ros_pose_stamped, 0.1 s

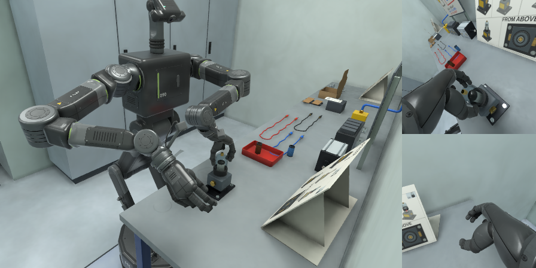R 536 -307 1047, 42 58 -69, 81 -59 0, 50, tips 15 14 124, 24 79 125, 6 79 125, -10 41 66, -21 39 59. L 416 -64 999, 0 0 -100, -30 -95 0, 57, tips 15 -11 124, 24 -83 125, 6 -82 125, -10 -41 66, -22 -39 60. Base. Camera 844 -752 1516, -55 70 -46, 77 64 6
right_pose: {position: {x: 0.5360, y: -0.3071, z: 1.0466}, orientation: {x: -0.820, y: -0.418, z: -0.349, w: 0.179}}
right_gripper: {position: 0.0503}
right_thumb: {thumb_x: 0.0148, thumb_y: 0.0139, thumb_z: 0.1243}
right_index: {index_x: 0.0238, index_y: 0.0790, index_z: 0.1254}
right_middle: {middle_x: 0.0064, middle_y: 0.0794, middle_z: 0.1251}
right_ring: {ring_x: -0.0098, ring_y: 0.0405, ring_z: 0.0661}
right_little: {little_x: -0.0210, little_y: 0.0392, little_z: 0.0594}
left_pose: {position: {x: 0.4161, y: -0.0636, z: 0.9988}, orientation: {x: 0.988, y: -0.152, z: 0.003, w: 0.001}}
left_gripper: {position: 0.0565}
left_thumb: {thumb_x: 0.0149, thumb_y: -0.0109, thumb_z: 0.1241}
left_index: {index_x: 0.0239, index_y: -0.0827, index_z: 0.1254}
left_middle: {middle_x: 0.0061, middle_y: -0.0823, middle_z: 0.1254}
left_ring: {ring_x: -0.0100, ring_y: -0.0406, ring_z: 0.0658}
left_little: {little_x: -0.0216, little_y: -0.0391, little_z: 0.0597}
base: {forward: 0.0000, left: 0.0000, turn_left: 0.000}

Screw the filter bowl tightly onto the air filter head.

right_pose: {position: {x: 0.5360, y: -0.3073, z: 1.0477}, orientation: {x: -0.820, y: -0.418, z: -0.349, w: 0.178}}
right_index: {index_x: 0.0235, index_y: 0.0785, index_z: 0.1254}
right_middle: {middle_x: 0.0064, middle_y: 0.0798, middle_z: 0.1251}
right_ring: {ring_x: -0.0099, ring_y: 0.0405, ring_z: 0.0655}
right_little: {little_x: -0.0207, little_y: 0.0393, little_z: 0.0595}
left_pose: {position: {x: 0.4161, y: -0.0645, z: 1.0002}, orientation: {x: 0.998, y: -0.066, z: 0.001, w: -0.002}}
left_gripper: {position: 0.0563}
left_thumb: {thumb_x: 0.0149, thumb_y: -0.0111, thumb_z: 0.1241}
left_index: {index_x: 0.0237, index_y: -0.0827, index_z: 0.1254}
left_middle: {middle_x: 0.0065, middle_y: -0.0822, middle_z: 0.1253}
left_ring: {ring_x: -0.0101, ring_y: -0.0408, ring_z: 0.0651}
left_little: {little_x: -0.0212, little_y: -0.0392, little_z: 0.0592}
base: {forward: 0.0001, left: 0.0000, turn_left: 0.000}
